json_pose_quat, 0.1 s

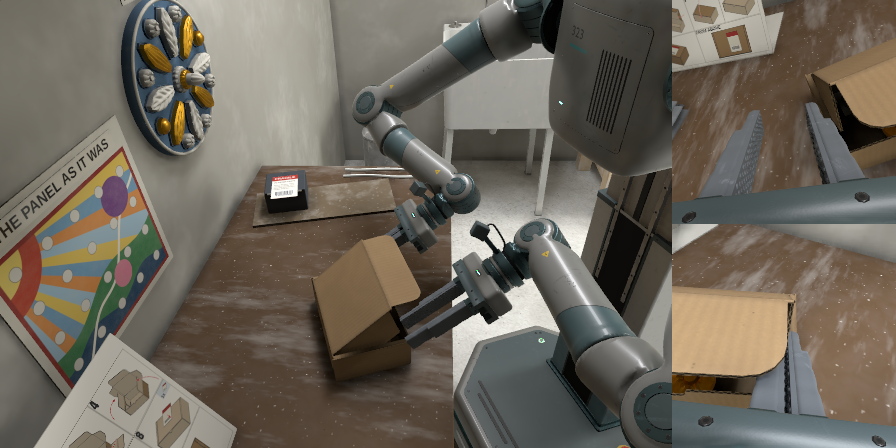R 533 -103 104, 87 -3 -50, -7 -100 -6, 2. L 516 157 159, 85 -4 -52, -17 -96 -21, 43. Base. Camera 709 668 820, -13 -78 -61, -97 24 -10
{"right": {"position": [0.533, -0.103, 0.104], "rotation": [0.009, -0.864, 0.046, -0.502], "gripper": 0.002}, "left": {"position": [0.516, 0.157, 0.159], "rotation": [0.048, -0.863, 0.125, -0.487], "gripper": 0.043}, "base": [0.000, 0.000, 0.000]}

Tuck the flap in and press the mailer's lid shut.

{"right": {"position": [0.533, -0.104, 0.104], "rotation": [0.010, -0.865, 0.046, -0.500], "gripper": 0.000}, "left": {"position": [0.529, 0.153, 0.192], "rotation": [0.130, -0.831, 0.298, -0.452]}}
